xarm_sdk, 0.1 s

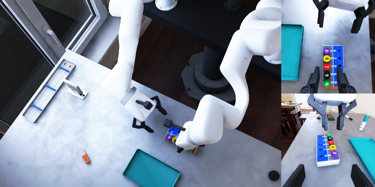R 721 88 72, 3 92 -40, 100 -1 6, 89. L 733 216 117, 5 -40 -92, -99 -14 1, 36. Camera 999 417 1307, -25 -34 -91, -58 80 -14
right.set_servo_cartesian([721.0, 87.6, 71.8, 170.8, -66.4, 97.9])
right.set_gripper_position(850)
left.set_servo_cartesian([733.0, 216.4, 116.7, 179.4, -23.6, -81.8])
left.set_gripper_position(342)

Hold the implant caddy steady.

right.set_servo_cartesian([725.9, 100.1, 48.8, 170.7, -66.9, 97.9])
left.set_servo_cartesian([739.4, 211.0, 91.7, 179.9, -24.1, -81.5])
